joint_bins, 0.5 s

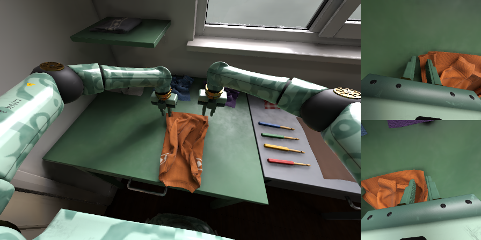R joints 93 12 -94 66 113 -96 84, 595 -64 810, 1 0 -100, 0 -100 0, 26. L joints 97 22 -106 72 115 -83 69, 591 138 779, 0 -1 -100, -10 -100 1, 24. Torso joints 240. Base. Head 8 52. Camera 183 10 1267, 61 8 -79, 14 -99 0

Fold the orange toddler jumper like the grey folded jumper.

128 128 128 127 128 128 128 61 125 127 128 126 126 130 127 56 128 128 128 128 128 128
